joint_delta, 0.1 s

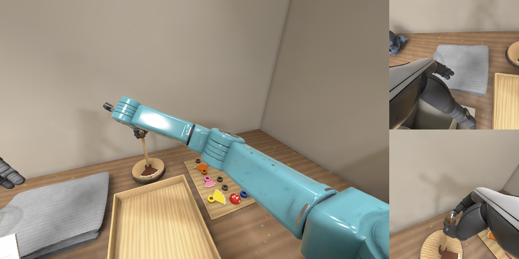R joints 91 15 -63 64 23 -94 113, 742 -184 220, 47 17 -87, 38 -92 3, 12, tips 15 28 124, 16 66 125, 7 44 66. L joints 95 20 -47 76 64 -115 76, 586 132 284, -31 -40 -86, -79 -40 47, 96, tips 15 12 123, 21 -106 124, 4 -106 125. Torso joints 229. Base. Head -36 28. Camera 175 -53 530, 72 -51 -47, -58 -81 0

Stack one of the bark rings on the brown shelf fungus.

R454504493504475530524488t500504499i500496499m500499500 B500500500
